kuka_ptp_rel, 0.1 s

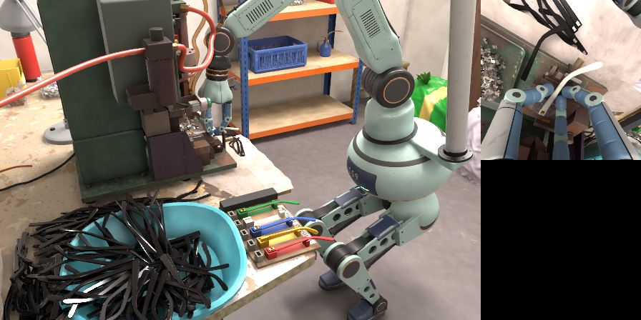R joints 13 11 100 7 48 -107, 497 -102 84, 13 0 -99, 1 100 0, 12, tips 0 -21 146, 9 5 147, -8 5 147. Torso joints 50. Base. Camera 848 926 593, -34 -80 -49, -92 40 -3

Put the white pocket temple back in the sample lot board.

PTP_REL {A1 0.08, A2 0.12, A3 -0.11, A4 0.04, A5 0.01, A6 -0.11}
GRIP(11.3)
